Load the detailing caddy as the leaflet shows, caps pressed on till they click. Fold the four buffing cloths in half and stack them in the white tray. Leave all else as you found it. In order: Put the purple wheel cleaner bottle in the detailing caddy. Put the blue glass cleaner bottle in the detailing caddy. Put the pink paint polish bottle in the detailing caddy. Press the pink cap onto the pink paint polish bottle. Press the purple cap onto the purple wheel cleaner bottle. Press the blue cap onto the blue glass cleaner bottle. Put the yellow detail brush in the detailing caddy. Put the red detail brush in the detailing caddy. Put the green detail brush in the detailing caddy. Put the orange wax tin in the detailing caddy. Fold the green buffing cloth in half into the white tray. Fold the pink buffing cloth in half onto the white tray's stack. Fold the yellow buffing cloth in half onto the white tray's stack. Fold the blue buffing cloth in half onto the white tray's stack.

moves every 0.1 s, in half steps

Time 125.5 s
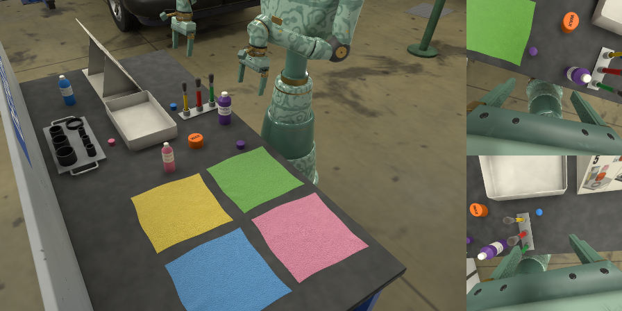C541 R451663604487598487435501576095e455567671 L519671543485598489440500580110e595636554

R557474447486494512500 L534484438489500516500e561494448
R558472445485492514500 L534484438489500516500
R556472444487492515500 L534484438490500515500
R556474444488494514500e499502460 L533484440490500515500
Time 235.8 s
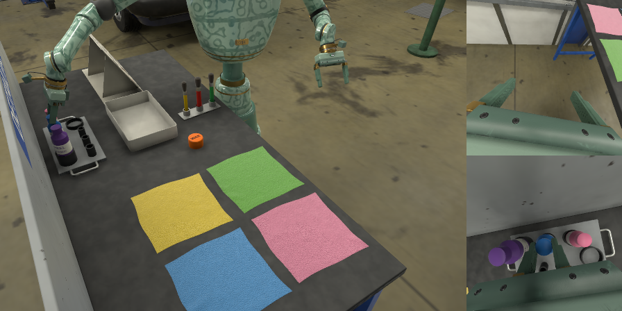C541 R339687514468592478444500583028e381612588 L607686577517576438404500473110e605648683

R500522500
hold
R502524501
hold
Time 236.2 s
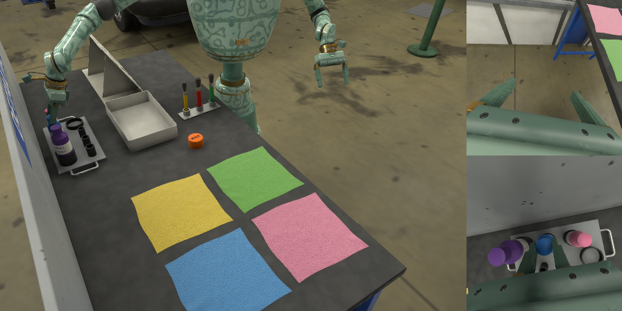C541 R339687514468592478444500583028e381612588 L607686577517576438404500473110e605648683

R500526500
R500526500
hold
R500528500
hold
R500530500
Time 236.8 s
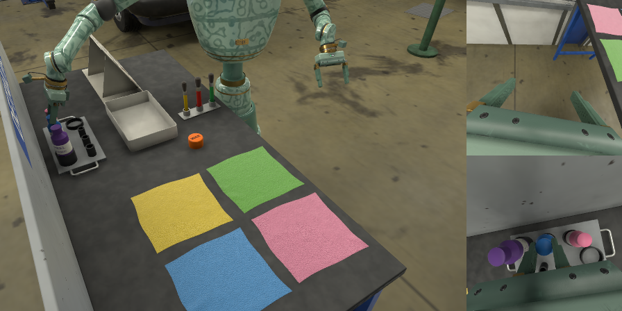C541 R339687514468592478444500583028e382613588 L608686577517576438404500473110e605648683

hold
R497506498501500498500
R498506499
R498506499
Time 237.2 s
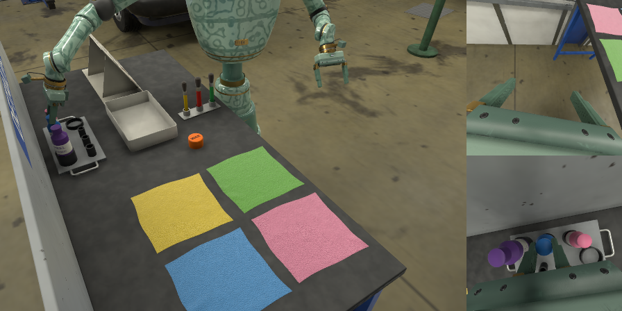C541 R339687514468593479444500583028e381612588 L607686577517576438404500473110e605648683

hold
hold
hold
R502502501
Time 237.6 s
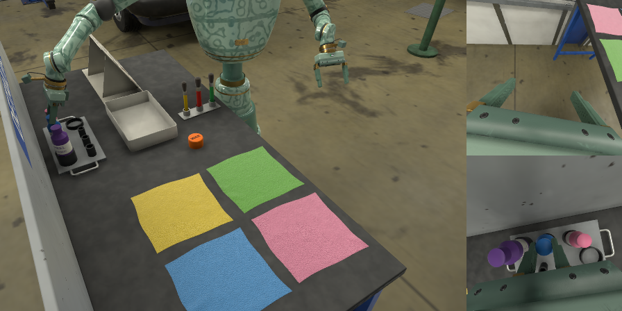C541 R339687514468592479444500583028e381612588 L607686577517576438404500473110e605648683

R502498501
R502496501
R503492500
R500492500501500498500
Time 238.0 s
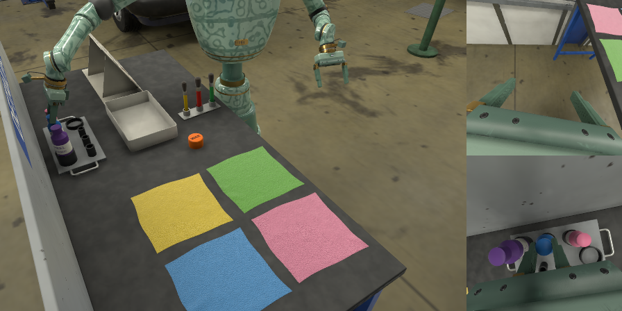C541 R339687514469593479444500583028e381611589 L607686577517576438404500473110e605648683

R500494500
hold
hold
hold
R502502501
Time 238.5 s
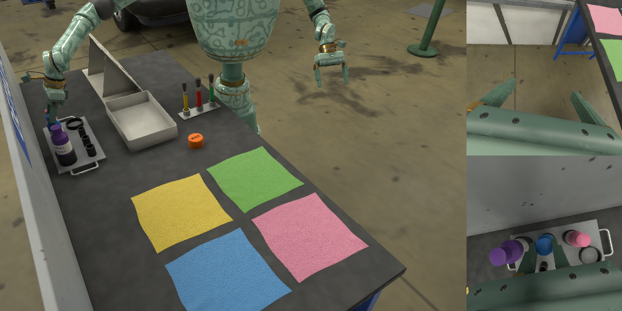C541 R339686514469593480444500583028e381611589 L607686577517576438404500473110e605648683

R502504501498500499516
hold
R500500500500500500500
hold
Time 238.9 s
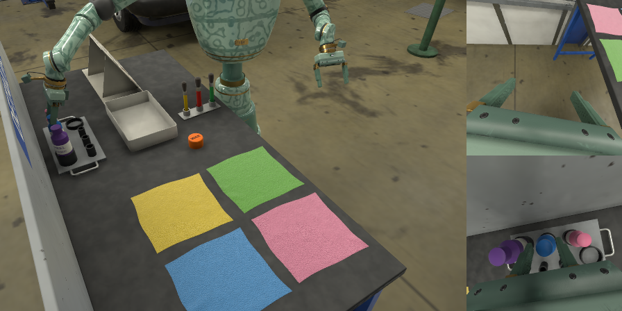C541 R339687514469593479444500583044e381612589 L607686577517576438404500473110e605648683

hold
hold
R507482507
R515462513
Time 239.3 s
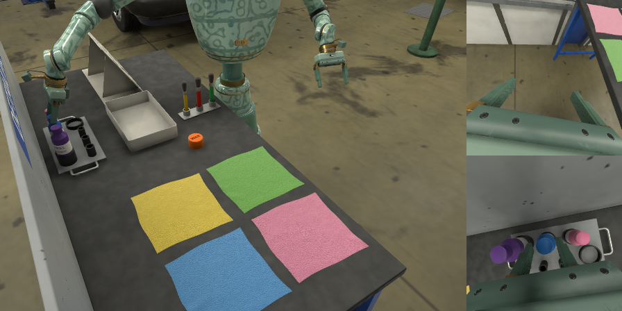C541 R340686514469593479444500583044e380610590 L607686577517576438404500473110e605648683

R532452527
R551456538
R563472546500498500500
R569484548499494502500
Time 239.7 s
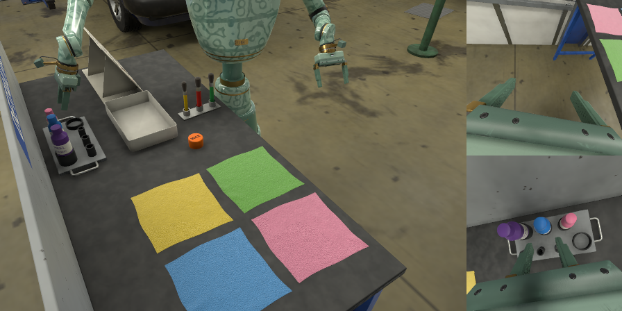C541 R351677523468592478443500582044e373594598 L607686577517576438404500473110e605648683

R567496547495486504500
R567504544492478504500
R567510544490474503500
R567512544489472505500
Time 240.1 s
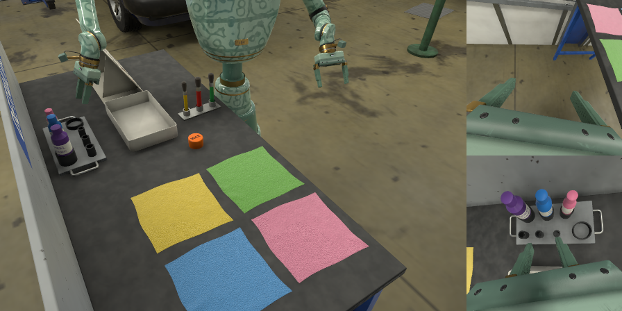C541 R365678532469589467431503572044e372579601 L607686577517576438404500473110e605648683

R568514543488472506500
R567516540488472506500
R566516539491474506500
R564520540491474506500
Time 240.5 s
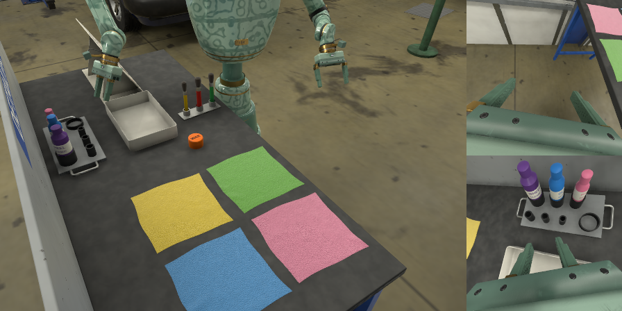C541 R379681542473585454417504556044e372576603 L607686577517576438404500473110e605648683

R562520536488472506500
R562520536488472506500
R562520536488472506500
R561520535488474506500
